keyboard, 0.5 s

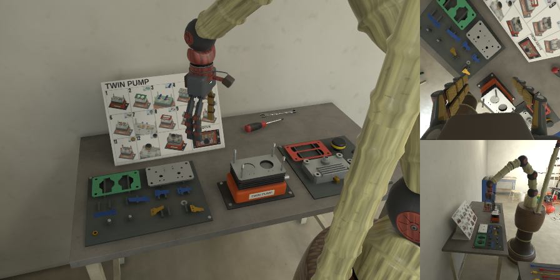R -19 550 831, 1 100 0, 39 0 92, 108. Base. Camera 1582, 0 59 81, 100 0 0

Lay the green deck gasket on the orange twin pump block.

> a130 f33 s11 q17
